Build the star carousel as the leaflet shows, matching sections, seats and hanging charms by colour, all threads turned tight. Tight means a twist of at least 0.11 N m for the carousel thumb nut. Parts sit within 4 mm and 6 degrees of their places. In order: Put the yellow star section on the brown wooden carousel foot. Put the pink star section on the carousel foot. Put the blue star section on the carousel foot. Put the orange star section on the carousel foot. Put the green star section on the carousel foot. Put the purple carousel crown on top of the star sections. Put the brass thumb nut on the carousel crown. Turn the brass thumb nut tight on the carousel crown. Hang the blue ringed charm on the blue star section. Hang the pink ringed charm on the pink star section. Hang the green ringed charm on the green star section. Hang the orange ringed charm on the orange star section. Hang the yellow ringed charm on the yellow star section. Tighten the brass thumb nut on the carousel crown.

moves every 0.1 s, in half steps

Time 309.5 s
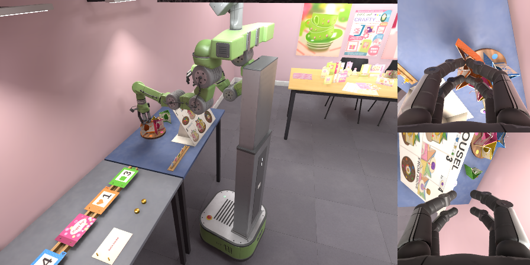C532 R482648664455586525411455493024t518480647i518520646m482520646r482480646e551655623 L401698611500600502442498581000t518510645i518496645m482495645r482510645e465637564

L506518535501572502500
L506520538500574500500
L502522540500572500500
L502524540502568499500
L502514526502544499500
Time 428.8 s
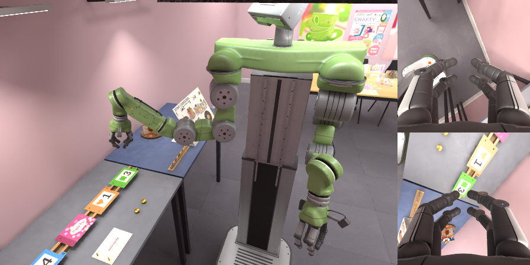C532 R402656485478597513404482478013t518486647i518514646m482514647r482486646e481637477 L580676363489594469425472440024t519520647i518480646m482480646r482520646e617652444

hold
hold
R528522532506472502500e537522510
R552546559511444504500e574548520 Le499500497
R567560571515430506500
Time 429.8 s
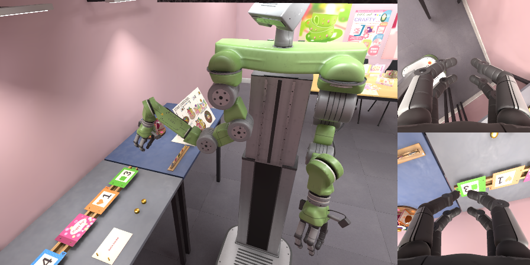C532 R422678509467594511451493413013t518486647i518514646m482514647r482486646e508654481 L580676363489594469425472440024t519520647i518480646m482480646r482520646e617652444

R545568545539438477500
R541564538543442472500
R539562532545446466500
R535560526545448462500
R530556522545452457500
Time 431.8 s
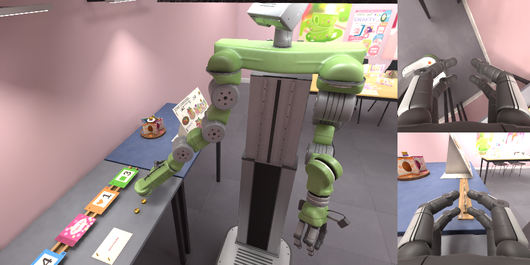C532 R446724526536517592593499463013t518486647i518514646m482514647r482486646e477658473 L579676363489594469425472440024t519520647i518480646m482480646r482520646e617652444

R504498501
hold
hold
R499500502
R499500502
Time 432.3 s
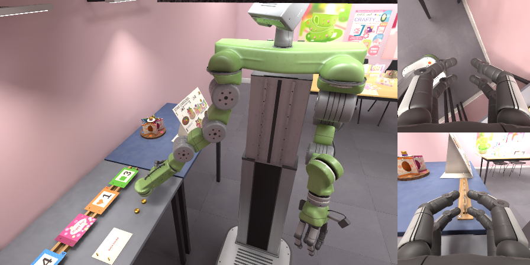C532 R446724526536517592593500463013t518486647i518514646m482514647r482486646e477658473 L580676363489594469425472440024t519520647i518480646m482480646r482520646e617652444

hold
hold
hold
R509506506
R513514511
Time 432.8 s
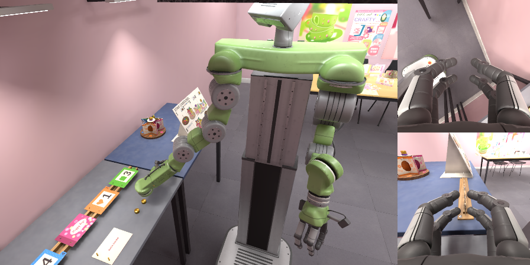C532 R447725527536517591593500463013t518486647i518514646m482514647r482486646e477658473 L580676363489594469425472440024t519520647i518480646m482480646r482520646e617652444

R515516517500498500500
R513512516
R512508518
R510504519
R510502519
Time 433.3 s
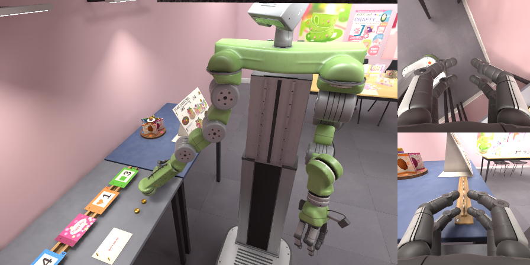C532 R449727532536517592593500464013t518486647i518514646m482514647r482486646e479660475 L580676363489594469425472440024t519520647i518480646m482480646r482520646e617652444

R511502517
R506500511
hold
R502498501
hold
Rt500503500i500498500m500497500r500502500
Rt500505500i500496500m500495500r500505500
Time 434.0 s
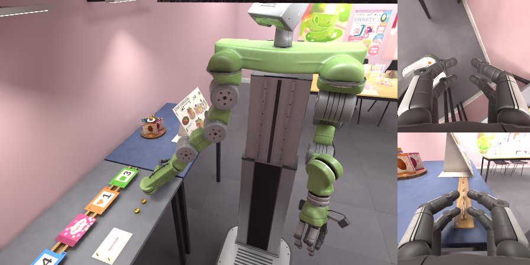C532 R450728533536517592593500464012t518486647i518514646m482514647r482486646e481661476 L580676363489594469425472440024t519520647i518480646m482480646r482520646e617652444

Rt500505500m500495500
Rt500505500i500495500m500495500r500505500
Rt500505500i500495500m500495500r500505500
Rt500505500i500495500m500495500r500505500
Ri500495500r500505500
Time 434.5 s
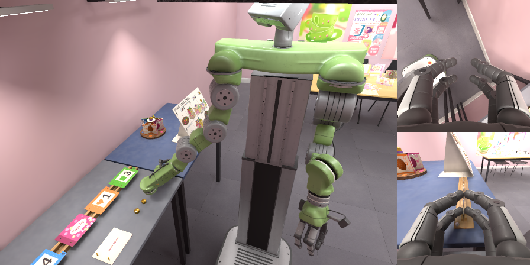C532 R450728534536517592593500464000t518494647i518508647m482507647r482492647e481661476 L580676363489594469425472440024t519520647i518480646m482480646r482520646e617652444

Rt500502499i500497498m500495498r500504498
Rt500503498i500495497m500494497r500505497
Ri500496497
Ri500496498
hold
Rt500502499
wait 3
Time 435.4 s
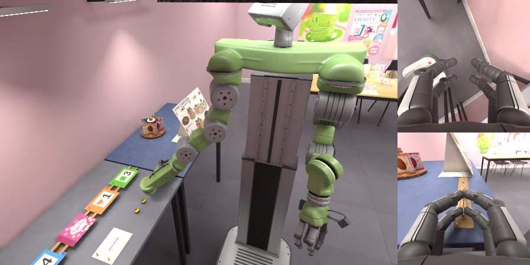C532 R450728533536517592593500464000t518494646i518507646m482506647r482492647e481661476 L580676363489594469425472440024t519520647i518480646m482480646r482520646e617652444

R500478500501500503500e528504500
R497456497499500508500
R485448488499504525500
R472452478497510542500
R457454468497516557500
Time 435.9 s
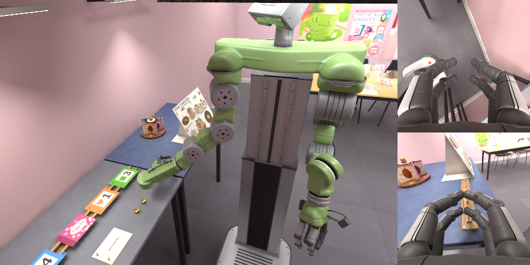C532 R447719531535525590591514461000t518494646i518507646m482506647r482492647e489660475 L580676363489594469425472440024t519520647i518480646m482480646r482520646e617652444

R450456463497520563500
R448456463495524567500
R448458463494528564500
R448456463492532564500
R448454463493534562500
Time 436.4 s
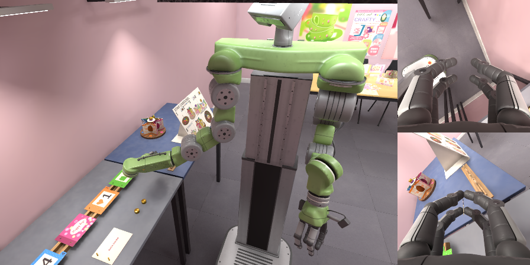C532 R433709521533548581559557442000t518494646i518507646m482506647r482492647e486657474 L580676363489594469425472440024t519520647i518480646m482480646r482520646e617652444

R449454465493536562500
R449456465492540559500
R449456465491542557500
R450456463492544555500
R452456464490548552500
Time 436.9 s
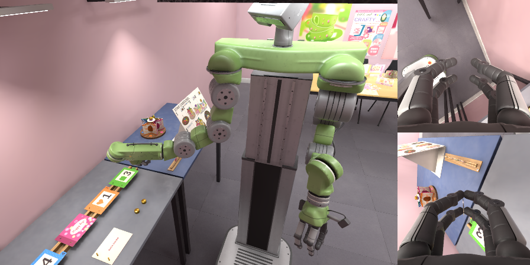C532 R419698511528570566501569427000t518494646i518507646m482506647r482492647e478652473 L580676363489594469425472440024t519520647i518480646m482480646r482520646e617652444

R451456466490548548500
R454460469490546541500
R462466472491540535500
R479478483493526523500
hold
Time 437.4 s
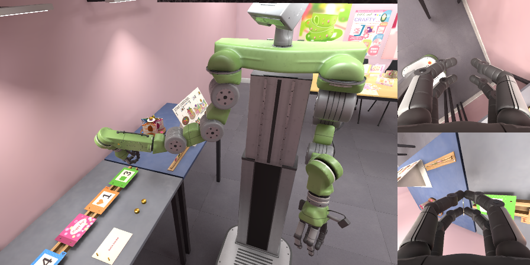C532 R408690503524583551453555431000t518494646i518507646m482506647r482492647e470646474 L580676363489594469425472440024t519520647i518480646m482480646r482520646e617652444

R504498501
hold
hold
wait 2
B499499499
B498497498
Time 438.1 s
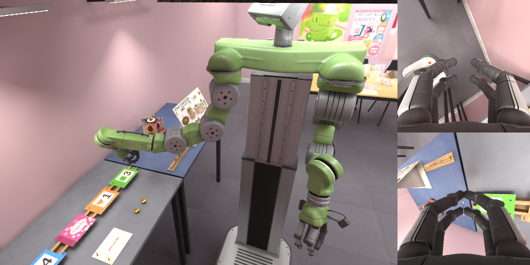C532 R408690503524583550452555431000t518494646i518507646m482506647r482492647e470646474 L580676363489594469425472440024t519520647i518480646m482480646r482520646e617652444

B497496496
B496495495
B495494494
B495493494
B494492494
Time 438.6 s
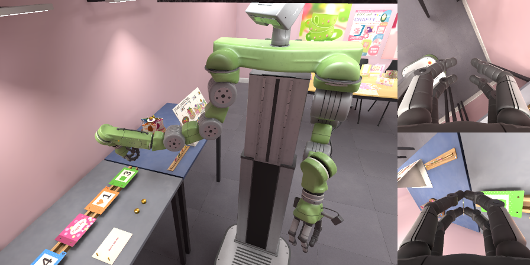C532 R407690509524583550451555432000t518494646i518507646m482506647r482492647e468646479 L576676366489594469424472441024t519520647i518480646m482480646r482520646e615652446

B493492493
B493491493
B494492492
B494492493
B494493493
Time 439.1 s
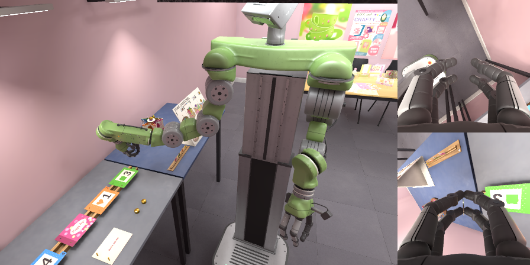C532 R405690518526583549449555434000t518494646i518507646m482506647r482492647e466646486 L570676371488594469423472443024t519520647i518480646m482480646r482520646e612652450

B494493494
B495493494
B496494495
R502498501 B497496496
B498498498
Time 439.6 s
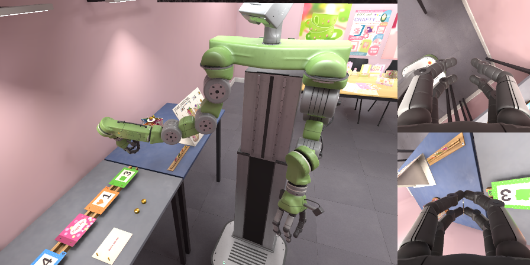C532 R404690525527583548448555435000t518494646i518507646m482506647r482492647e464646492 L566676375488594470421472445024t519520647i518480646m482480646r482520646e609652453

hold
B499499499
Ri500497499 B499498498
B498497497
B497496497
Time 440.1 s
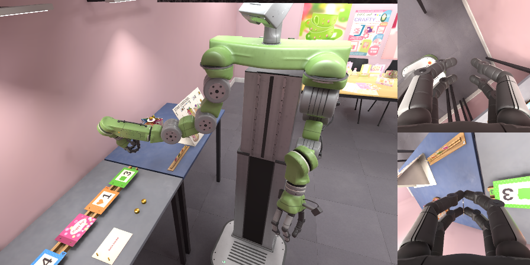C532 R404690526527583549447555435000t518494646i518507646m482506647r482492647e463646494 L566676375487594470421472445024t519520647i518480646m482480646r482520646e608652453

Ri500496499 B495495496
B495494495
Ri500496498 B494493493
B494492493
B493492493
